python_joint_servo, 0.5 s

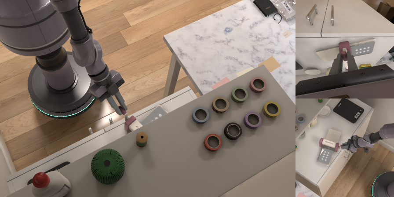R joints 82 53 107 -12 -16 14, 131 -577 913, 15 -54 -83, 96 27 -1, 16. Torso joints 234. Camera -31 -975 1998, 23 33 -92, 87 -49 4
arm.servo_j([1.427, 0.927, 1.861, -0.216, -0.286, 0.237])
arm.gripper.move(0.016)
torso.move(0.234)

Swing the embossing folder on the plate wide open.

arm.servo_j([1.425, 0.928, 1.858, -0.252, -0.283, 0.274])
arm.gripper.move(0.040)
